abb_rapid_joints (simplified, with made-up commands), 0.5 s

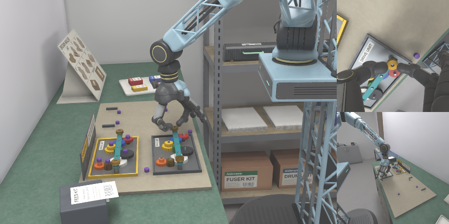R joints -77 54 -63 127 64 51 111, 497 210 60, -6 -6 -100, -77 -63 9, 18, tips 0 -22 158, 30 106 171, 0 19 161, -30 106 171. Torso joints 522. Base. Camera 407 1512 639, 8 -92 -37, -100 -7 -3
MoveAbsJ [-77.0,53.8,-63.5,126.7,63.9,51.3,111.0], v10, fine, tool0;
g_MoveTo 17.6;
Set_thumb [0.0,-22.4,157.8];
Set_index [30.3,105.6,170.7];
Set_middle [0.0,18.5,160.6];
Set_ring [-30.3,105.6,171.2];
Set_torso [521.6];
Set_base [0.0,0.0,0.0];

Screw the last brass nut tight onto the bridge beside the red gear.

MoveAbsJ [-77.2,56.4,-65.9,126.6,67.2,55.8,133.0], v30, fine, tool0;
g_MoveTo 2.8;
Set_thumb [0.0,-19.4,156.9];
Set_index [30.3,104.6,170.9];
Set_middle [0.0,14.7,157.9];
Set_ring [-30.3,105.6,170.9];
Set_base [0.1,0.0,0.0];
